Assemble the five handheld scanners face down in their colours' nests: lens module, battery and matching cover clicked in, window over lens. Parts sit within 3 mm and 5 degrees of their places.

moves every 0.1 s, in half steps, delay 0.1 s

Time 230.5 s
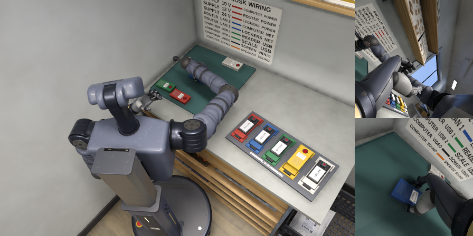C554 R494785528500600500564500577051t515514624i524580625m506580625r490540563l479539557e528735445 L442720432571462441451534420052t515486624i521420625m504420625r488419622l473417609e359792385

Rr500500497l501501498
Rl500500498
Rr500500497l500500498
hold
R500496500r499501497l500501498
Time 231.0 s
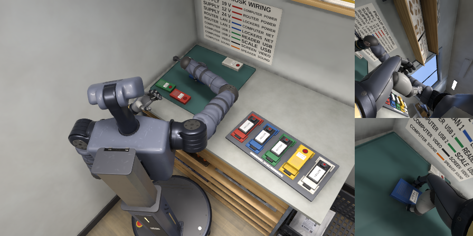C554 R494785528500600500564500577051t515514624i524580625m506580625r491540559l479540554e528735445 L442720432571462441451534420052t515486624i521420625m504420625r488419622l473417609e359792385

R500478500
R502456500
R513434494500496500500r500501498l500501499e523468495
R528424486500490500500e541464484
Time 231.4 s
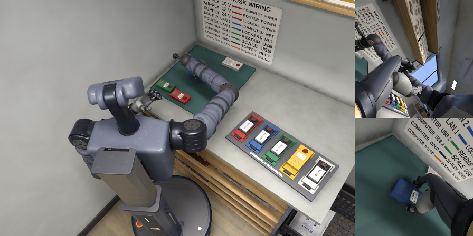C554 R495778528500600500564500577051t515514624i524580625m506580625r490541557l478541552e529733445 L442720432571462441451534420052t515486624i521420625m504420625r488419622l473417609e359792385

R554438476500484500500e560470466
R576462465500476500500r500502499l500500499e577480445
R598482456500470502500e588488422
R607496447500466502500e591490404
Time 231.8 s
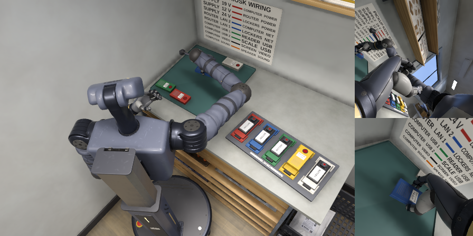C554 R508767522500600500552499586051t515514624i524580625m506580625r490543556l478542551e541727438 L442720432571462441451534420052t515486624i521420625m504420625r488419622l473417609e359792386

R610500442500466500500e584488395
R608500437500464500500e573484392
R605500433500464500500e563478386
R600500426500466500500
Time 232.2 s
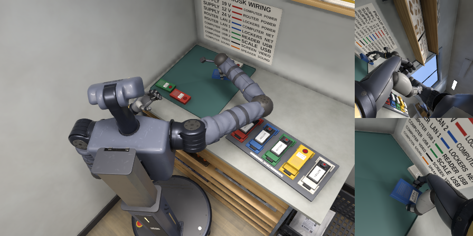C554 R535767507500600500524499597051t515514624i524580625m506580625r490543555l478542551e562723410 L442720432571462441451534420052t515486624i521420625m504420625r488419622l473417609e359792385

R593500419500466502500
R588498412500464502500
R579500405498464500500
R570498397500464500500
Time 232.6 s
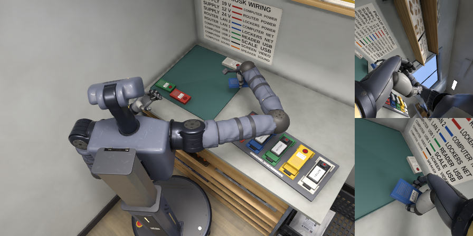C554 R554767488500600500498500600051t515514624i524580625m506580625r490543555l478542551e569716385 L442720432571462441451534420052t515486624i521420625m504420625r488419622l473417609e359792386

R559500391500464500500
R549500386500464500500
R540500383498464502500
R532500379498464502500e481462408
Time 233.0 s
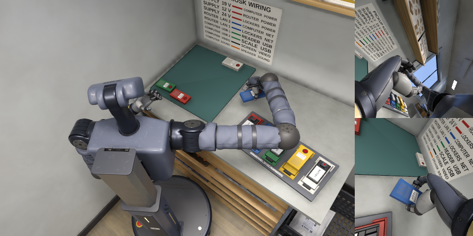C554 R564766467500600501474499597051t515514624i524580625m506580625r490543555l478542551e569708368 L442720432571462441451534420052t515486624i521420625m504420625r488419622l473417609e359792386

R522502376498464500500e476474414
R515502375498464500500e472480417
R510504376498464502500e469480425
R506506380498464502500e468484432
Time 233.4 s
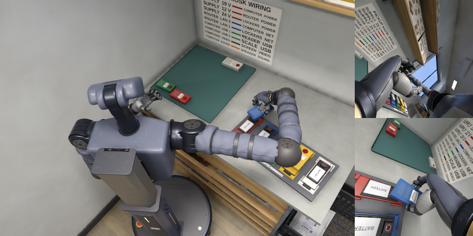C554 R569766440501600501450500587051t515514624i524580625m506580625r490543555l478542551e564701348 L442720432571462441451534420052t515486624i521420625m504420625r488419622l473417609e359792385

R502516393498468502500e472494445
R501524411498472502500
R501526439498480502500
R501520466498490502500
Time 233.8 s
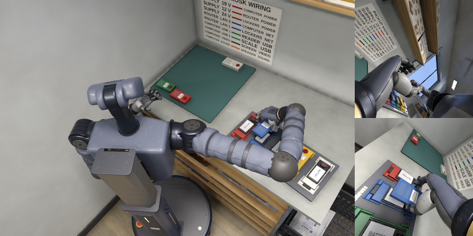C554 R570770418500600501433499574051t515514624i524580625m506580625r490543555l478542551e557699335 L442720432571462441451534420052t515486624i521420625m504420625r488419622l473417609e359792386

R500512484
R499504494498498500500
hold
hold
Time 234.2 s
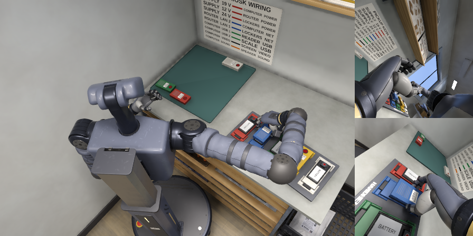C554 R570772415500600500430500572051t515514624i524580625m506580625r490543555l478542551e556699334 L442720432571462441451534420052t515486624i521420625m504420625r488419622l473417609e359792386

R500510500
R500518500
R500520500
R500516500
